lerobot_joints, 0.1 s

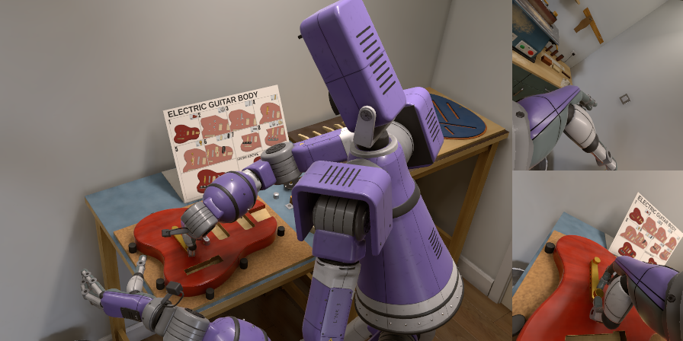R joints 79 -10 -87 66 30 -108 125, 472 91 65, 1 0 -100, 62 -79 1, 5, tips 16 32 106, 19 60 108, 6 45 63, -10 43 55. L joints 6 26 48 115 83 -51 54, 430 432 309, 72 -70 1, -69 -71 12, 96, tips 15 12 123, 21 -106 124, 4 -106 125, -13 -107 122. Torso joints 491. Base. Camera -185 1080 1181, 35 -74 -58, -89 -46 5
{"right_j1.pos": 78.7, "right_j2.pos": -10.2, "right_j3.pos": -87.5, "right_j4.pos": 66.3, "right_j5.pos": 30.3, "right_j6.pos": -108.5, "right_j7.pos": 125.4, "right_grip.pos": 5, "right_thumb_x.pos": 16.2, "right_thumb_y.pos": 32.4, "right_thumb_z.pos": 106.3, "right_index_x.pos": 18.7, "right_index_y.pos": 60.1, "right_index_z.pos": 108.1, "right_middle_x.pos": 6.1, "right_middle_y.pos": 45.1, "right_middle_z.pos": 63.0, "right_ring_x.pos": -10.0, "right_ring_y.pos": 42.9, "right_ring_z.pos": 55.3, "left_j1.pos": 5.6, "left_j2.pos": 26.2, "left_j3.pos": 48.4, "left_j4.pos": 115.0, "left_j5.pos": 83.1, "left_j6.pos": -50.6, "left_j7.pos": 54.4, "left_grip.pos": 100, "left_thumb_x.pos": 15.0, "left_thumb_y.pos": 12.0, "left_thumb_z.pos": 123.1, "left_index_x.pos": 21.1, "left_index_y.pos": -105.6, "left_index_z.pos": 124.2, "left_middle_x.pos": 4.0, "left_middle_y.pos": -106.2, "left_middle_z.pos": 125.3, "left_ring_x.pos": -12.5, "left_ring_y.pos": -106.9, "left_ring_z.pos": 121.5, "t1.pos": 490.6, "forward.pos": 0.0, "left.pos": 0.0, "turn_left.pos": 0.0}

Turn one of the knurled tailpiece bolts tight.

{"right_j1.pos": 78.6, "right_j2.pos": -10.2, "right_j3.pos": -87.4, "right_j4.pos": 66.4, "right_j5.pos": 30.2, "right_j6.pos": -108.5, "right_j7.pos": 125.5, "right_grip.pos": 0, "right_thumb_x.pos": 18.5, "right_thumb_y.pos": 37.6, "right_thumb_z.pos": 103.7, "right_index_x.pos": 19.5, "right_index_y.pos": 54.5, "right_index_z.pos": 105.2, "right_middle_x.pos": 6.1, "right_middle_y.pos": 45.1, "right_middle_z.pos": 63.0, "right_ring_x.pos": -10.0, "right_ring_y.pos": 42.1, "right_ring_z.pos": 55.9, "left_j1.pos": 5.7, "left_j2.pos": 26.2, "left_j3.pos": 48.3, "left_j4.pos": 114.9, "left_j5.pos": 83.1, "left_j6.pos": -50.6, "left_j7.pos": 54.4, "left_grip.pos": 100, "left_thumb_x.pos": 15.0, "left_thumb_y.pos": 12.0, "left_thumb_z.pos": 123.1, "left_index_x.pos": 21.1, "left_index_y.pos": -105.6, "left_index_z.pos": 124.2, "left_middle_x.pos": 3.9, "left_middle_y.pos": -106.2, "left_middle_z.pos": 125.3, "left_ring_x.pos": -12.6, "left_ring_y.pos": -106.9, "left_ring_z.pos": 121.5, "t1.pos": 490.6, "forward.pos": -0.1, "left.pos": -0.2, "turn_left.pos": 0.0}
